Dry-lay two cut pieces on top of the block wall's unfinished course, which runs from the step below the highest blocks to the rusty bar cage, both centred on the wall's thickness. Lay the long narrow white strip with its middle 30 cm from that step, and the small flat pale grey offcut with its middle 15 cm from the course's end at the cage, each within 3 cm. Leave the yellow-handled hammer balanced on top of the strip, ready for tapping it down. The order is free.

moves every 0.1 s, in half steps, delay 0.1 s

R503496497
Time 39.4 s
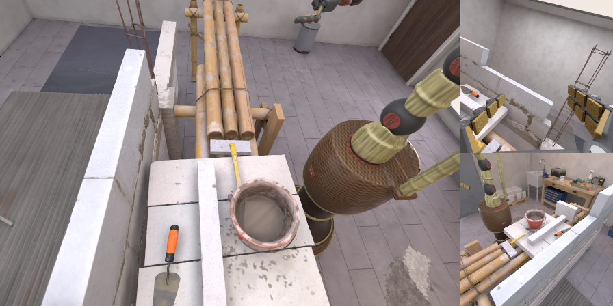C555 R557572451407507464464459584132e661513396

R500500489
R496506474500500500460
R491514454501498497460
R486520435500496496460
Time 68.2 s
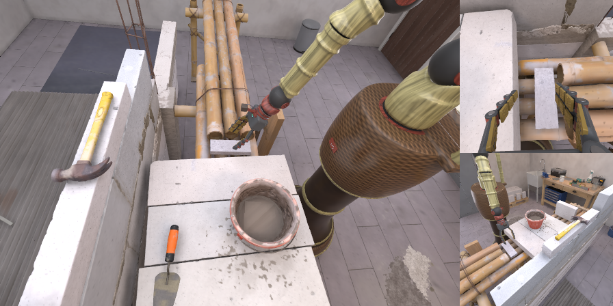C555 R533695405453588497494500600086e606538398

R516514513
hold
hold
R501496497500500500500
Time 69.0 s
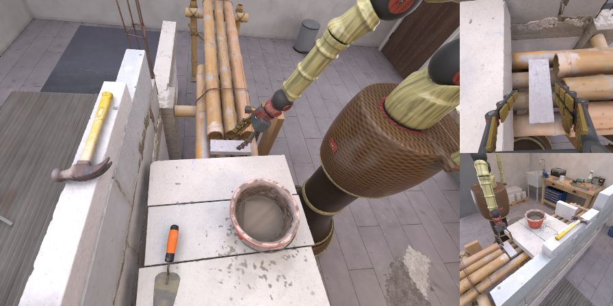C555 R537700408453588498495500600086e608542400

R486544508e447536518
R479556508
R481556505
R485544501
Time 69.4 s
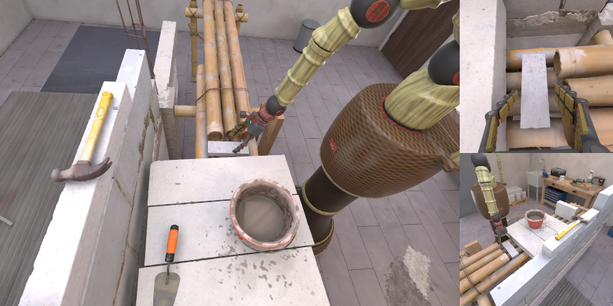C555 R533711410454589497495500600086e600549402

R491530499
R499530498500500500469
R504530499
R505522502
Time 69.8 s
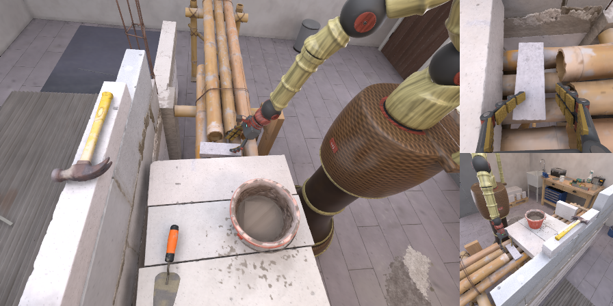C555 R530716409452588496494502600088e596556403

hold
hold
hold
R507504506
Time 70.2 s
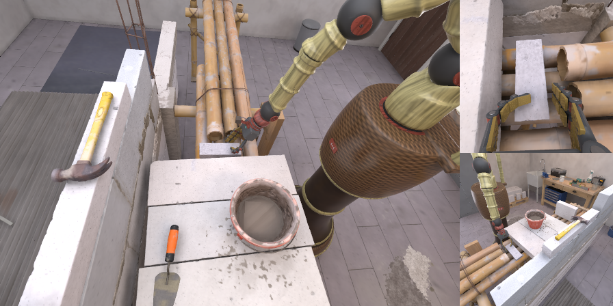C555 R530718409453588496495502600067e595558404

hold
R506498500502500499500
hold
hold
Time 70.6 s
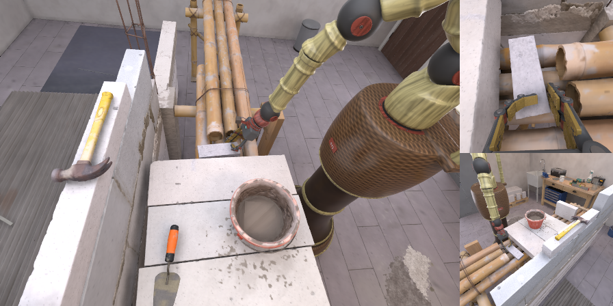C555 R530718410453588497495501600053e596558403

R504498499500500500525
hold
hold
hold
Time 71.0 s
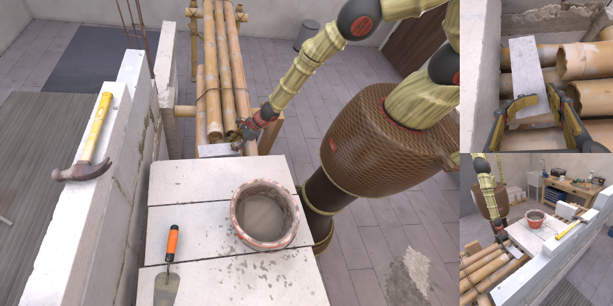C555 R530718410453588497495501600054e596558403

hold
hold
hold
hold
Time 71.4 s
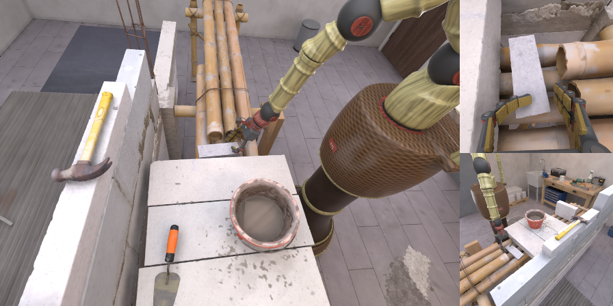C555 R530719410453588497495501600081e596558403

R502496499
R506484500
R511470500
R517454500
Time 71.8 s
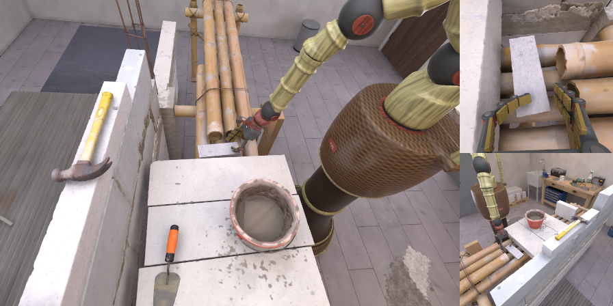C555 R531717410453588497495501600081e597557403

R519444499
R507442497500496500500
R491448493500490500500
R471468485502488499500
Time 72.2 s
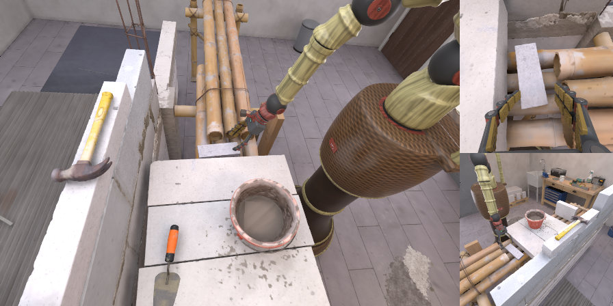C555 R533706410453588496493500600085e600548403

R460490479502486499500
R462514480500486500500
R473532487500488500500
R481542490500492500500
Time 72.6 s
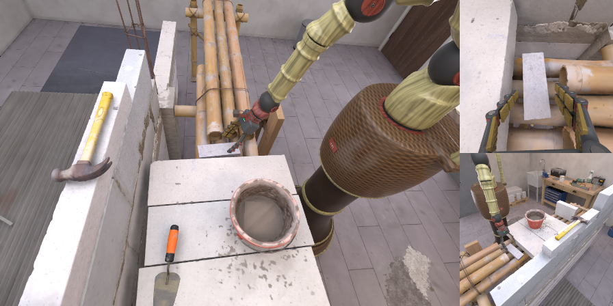C555 R525706406454588493483500599085e594546402

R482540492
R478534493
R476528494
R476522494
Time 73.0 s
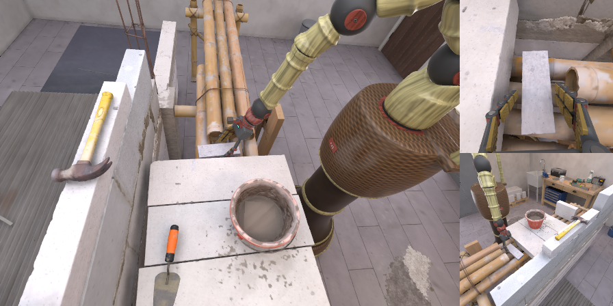C555 R521715405454589491481500598085e589555402

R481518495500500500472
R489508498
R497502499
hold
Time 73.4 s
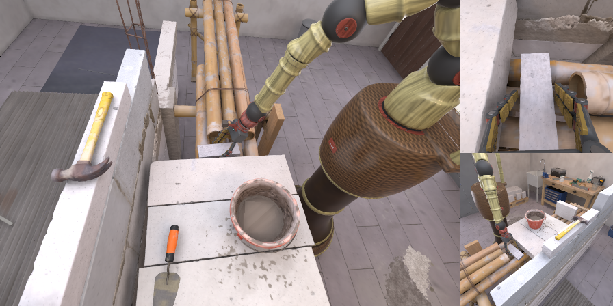C555 R517719404455589491481500598085e586560402

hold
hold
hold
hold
